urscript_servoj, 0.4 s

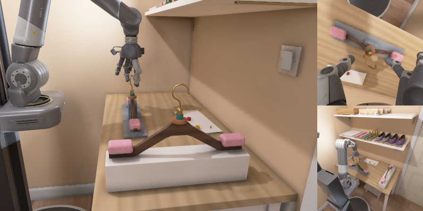R joints 11 9 34 114 -25 70 -98, 479 151 210, 0 0 -100, -24 97 0, 87, tips 0 -57 176, 30 124 157, 0 54 178, -30 125 157. Torso joints 710. Base. Camera 292 -1016 470, 26 91 -32, 96 -26 2
servoj([0.1992, 0.1503, 0.5886, 1.9813, -0.4306, 1.2204, -1.7134])
rq_move(109)
set_thumb([0.000, -0.057, 0.176])
set_index([0.030, 0.124, 0.157])
set_middle([0.000, 0.054, 0.178])
set_ring([-0.030, 0.125, 0.157])
set_torso([0.710])
set_base([0.000, 0.000, 0.0000])

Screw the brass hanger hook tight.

servoj([0.2080, 0.1504, 0.6007, 1.9860, -0.4313, 1.2155, -1.8380])
rq_move(175)
set_thumb([0.000, -0.036, 0.160])
set_middle([0.000, 0.031, 0.160])
set_ring([-0.030, 0.124, 0.157])
set_base([0.000, 0.000, 0.0001])
